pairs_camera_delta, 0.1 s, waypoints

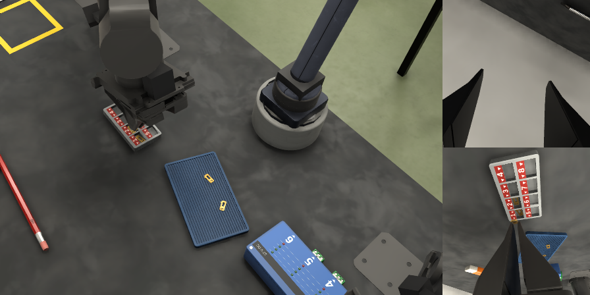R -113 -34 703, 8 76 64, 77 -45 45, 6. L 80 200 435, -87 48 10, 46 88 -13, 75. Camera 1457, 10 -57 -82

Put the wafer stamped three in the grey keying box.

R: position x=-13 y=-14 z=+19 rotation rx=+4.2 ry=-1.7 rz=+2.3 grip=-1 | L: position x=+0 y=+0 z=+0
